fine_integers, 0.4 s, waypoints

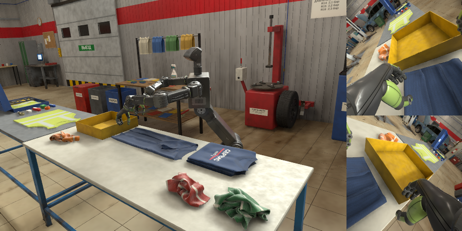R 533 -9 127, 1 6 -100, 99 -12 1, 43, tips 15 18 124, 21 76 125, 5 76 125, -12 77 121, -28 79 109. L 586 239 128, -3 -6 -100, -95 30 1, 44, tips 15 -17 124, 21 -76 125, 4 -76 125, -12 -77 122, -27 -79 110. Base. Camera -47 2042 729, 13 -95 -29, -99 -12 -6
53304,-912,12718,-23196,-20662,-733,4333,1500,1808,12386,2087,7635,12511,451,7647,12521,-1238,7718,12145,-2768,7897,10919,58580,23915,12798,18210,-24804,490,4396,1506,-1744,12406,2087,-7633,12531,400,-7647,12507,-1250,-7663,12194,-2742,-7918,10958,0,0,0

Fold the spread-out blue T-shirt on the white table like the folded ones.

55412,5539,6166,-23908,-19554,-1186,4370,1512,1774,12390,2084,7607,12510,450,7658,12520,-1241,7700,12142,-2763,7881,10920,65653,22563,5371,15704,-26079,686,4435,1518,-1710,12410,2084,-7604,12530,396,-7685,12510,-1252,-7645,12191,-2737,-7903,10959,-5,-12,1
